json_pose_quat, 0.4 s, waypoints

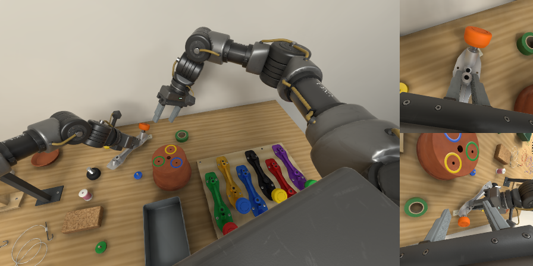R 588 -114 174, -6 57 -82, -23 79 57, 64. L 658 22 33, 36 -42 -83, -75 -66 0, 19. Base. Camera 120 -34 623, 59 -28 -76, -44 -90 0
{"right": {"position": [0.588, -0.114, 0.174], "rotation": [0.008, -0.119, 0.946, 0.301], "gripper": 0.064}, "left": {"position": [0.658, 0.022, 0.033], "rotation": [0.121, 0.872, -0.396, 0.262], "gripper": 0.019}, "base": [0.000, 0.000, 0.000]}

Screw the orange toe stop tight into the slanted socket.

{"right": {"position": [0.588, -0.114, 0.173], "rotation": [0.011, -0.126, 0.945, 0.302]}, "left": {"position": [0.682, 0.029, 0.032], "rotation": [0.073, 0.918, -0.262, 0.289], "gripper": 0.009}, "base": [0.000, 0.000, -0.001]}
